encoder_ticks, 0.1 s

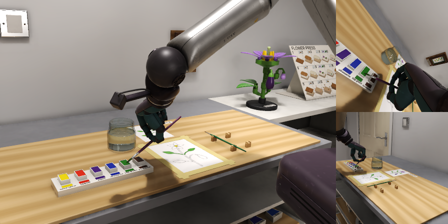R joints -16 51 61 109 83 -73 -83, 382 354 76, 11 -26 -96, 94 33 2, 0, tips 17 37 106, 19 53 109, 7 44 65, -10 42 58, -21 40 53. Torso joints 697. Base. Camera -306 469 359, 94 -20 -28, -19 -98 4
1871,2625,2744,3288,2996,1218,1105,0,17,37,106,19,53,109,7,44,65,-10,42,58,-21,40,53,697,0,0,2048

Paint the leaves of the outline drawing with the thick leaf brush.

1870,2633,2735,3286,2986,1222,1109,1,18,40,105,20,49,106,6,44,65,-11,43,57,-20,40,54,697,0,0,2048
